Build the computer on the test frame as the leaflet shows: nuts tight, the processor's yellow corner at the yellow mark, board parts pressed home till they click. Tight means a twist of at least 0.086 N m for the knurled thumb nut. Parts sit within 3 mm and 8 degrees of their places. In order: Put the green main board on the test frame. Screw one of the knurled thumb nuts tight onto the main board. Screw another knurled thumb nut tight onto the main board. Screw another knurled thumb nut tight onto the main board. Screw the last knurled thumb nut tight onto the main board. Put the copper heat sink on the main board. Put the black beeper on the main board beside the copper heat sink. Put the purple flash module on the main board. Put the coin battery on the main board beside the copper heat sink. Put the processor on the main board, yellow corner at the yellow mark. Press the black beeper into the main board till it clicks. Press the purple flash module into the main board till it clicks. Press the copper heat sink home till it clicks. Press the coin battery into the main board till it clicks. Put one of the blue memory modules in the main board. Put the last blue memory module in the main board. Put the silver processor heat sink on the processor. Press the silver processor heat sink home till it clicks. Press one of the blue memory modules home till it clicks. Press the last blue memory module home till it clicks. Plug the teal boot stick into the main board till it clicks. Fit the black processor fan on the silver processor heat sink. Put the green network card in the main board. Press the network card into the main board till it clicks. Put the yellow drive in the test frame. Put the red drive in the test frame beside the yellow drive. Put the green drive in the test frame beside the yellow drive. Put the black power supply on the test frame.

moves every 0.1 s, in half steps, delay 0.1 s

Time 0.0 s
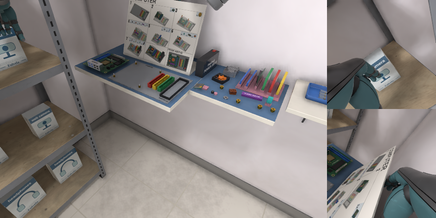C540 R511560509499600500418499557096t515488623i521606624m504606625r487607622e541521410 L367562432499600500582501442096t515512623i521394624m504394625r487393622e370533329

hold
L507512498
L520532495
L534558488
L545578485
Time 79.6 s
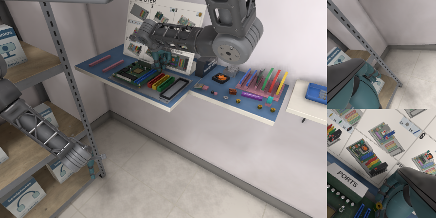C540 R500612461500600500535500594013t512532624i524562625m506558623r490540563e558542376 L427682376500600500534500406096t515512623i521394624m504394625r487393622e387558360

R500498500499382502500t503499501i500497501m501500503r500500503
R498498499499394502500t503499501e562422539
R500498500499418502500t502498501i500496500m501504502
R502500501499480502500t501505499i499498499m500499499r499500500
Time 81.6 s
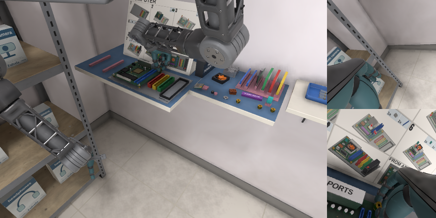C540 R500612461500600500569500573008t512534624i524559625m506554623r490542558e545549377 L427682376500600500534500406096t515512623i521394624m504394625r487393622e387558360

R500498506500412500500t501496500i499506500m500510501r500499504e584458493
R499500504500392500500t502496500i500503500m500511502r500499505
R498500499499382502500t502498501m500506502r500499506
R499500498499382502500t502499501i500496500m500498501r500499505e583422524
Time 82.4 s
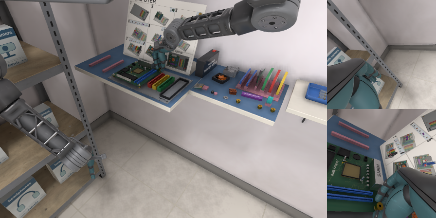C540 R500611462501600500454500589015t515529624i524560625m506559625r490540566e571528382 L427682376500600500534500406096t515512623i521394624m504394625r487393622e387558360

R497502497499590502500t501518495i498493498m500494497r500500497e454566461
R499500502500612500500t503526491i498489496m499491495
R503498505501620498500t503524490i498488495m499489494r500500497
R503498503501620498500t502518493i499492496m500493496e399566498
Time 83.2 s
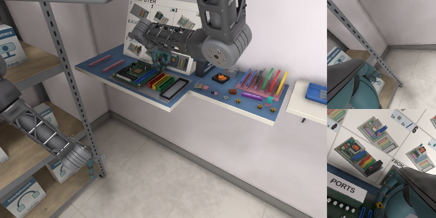C540 R499612462500600500569501572011t514533623i523559625m506559624r490540564e544549376 L426682376499600500534500406096t515512623i521394624m504394625r487393622e387558360

R504500501500410500500i500502500
R502500501500388500500e602440496
R498500499500380500500
R500500500499382502500t500498501i500496501m500497501r500500502
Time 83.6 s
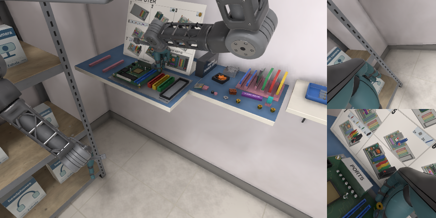C540 R500612461501600499504500600014t515531623i523561625m506560625r490540564e562539376 L427682376500600500534500406096t515512623i521394624m504394625r487393622e387558360

R499500498499394504500e565424538
R501498498501418502500t500500501i500500499m500501500
R500498500501480502500t501509498i500497498m500497498r500500499
R500500500499544502500t502519494i499492496m499493496r500500497
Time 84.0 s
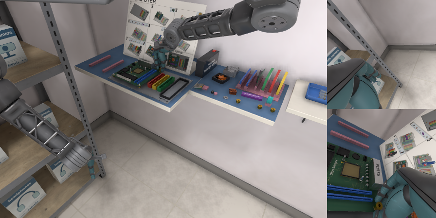C540 R500611462501600501454500589012t515532624i524559625m506558625r490540566e571528381 L427682376500600500534500406096t515512623i521394624m504394625r487393622e387558360

R497502497498590501500t503527489i498487495m499488494e452566461
R498500501500612500500i497487495r500500497
R499500504502622499500i497487495m500491496r500500497e411574485
R501498502502620499500t507523491i497487495
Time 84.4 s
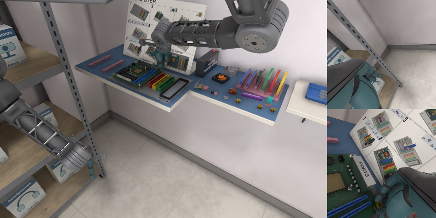C540 R500612461500600499524501597003t511537622i523558625m505552622r490540562e558542375 L427682376500600500534500406096t515512623i521394624m504394625r487393622e387558360

R499496504502608499500t509522491i497486494m500495498r500500497
R499496502501588498500t511522491i497487495r500501497
R498496501501552498500
Rt513521491i498485494m500493497r500501498
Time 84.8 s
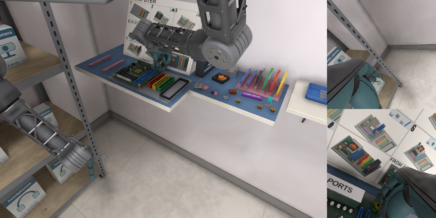C540 R500612461500600499575500566000t509540621i523558625m506549621r490541558e542550376 L427682376500600500534500406096t515512623i521394624m504394625r487393622e387558360

R497498505502504501500t509521491i498486495r500501498
Rt509520492
Rt508518494i498487496m499497499r500501499
Rt509516495i498488496m499498499r500501499
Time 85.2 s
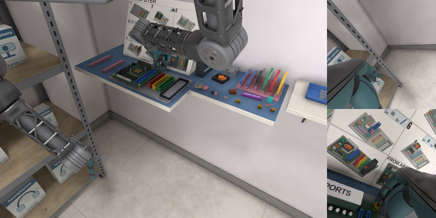C540 R500612461500600500576500565000t508541621i523557625m506548621r490542556e541551376 L427682376500600500534500406096t515512623i521394624m504394625r487393622e387558360

R497498505500496500500t508510497i499493497m500502500r500500502
R495500505500488500500t507498500i499501499m500509502r500499505
R495500505500472500500t507490502i500507500m500514503r500496507e531488502
R496500507502452501500t507489502i500507500m500513503r500498507
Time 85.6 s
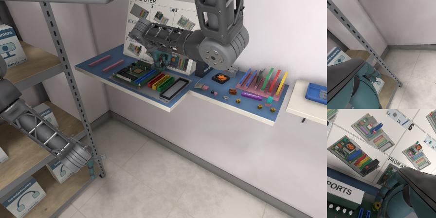C540 R500612461501600499570500572006t509537622i524559625m506556624r490541561e544550376 L427682376500600500534500406096t515512623i521394624m504394625r487393622e387558360

R497498505501428502500t508490503i500506501r500499506
R499498504499410502500t506494501i500502500r500501503
R500500500500402500500t502499500e586444502
R500500500500402500500t499508500i500494500m500495500
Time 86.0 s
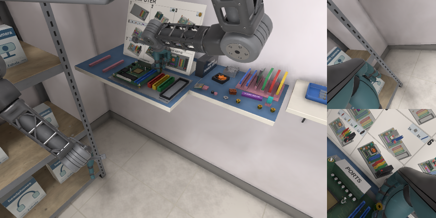C540 R500612462501600500518500598022t517527625i524564625m506564625r490540566e559542375 L427682376500600500534500406096t515512623i521394624m504394625r487393622e387559360

R500500500499412502500t498507500i500496500
R500498500499432502500t498506500i500495500m500495500
R500498500499484502500t499504498i500498499m500499499
R499500502500538500500t501515494i499493497m500495497r500500498
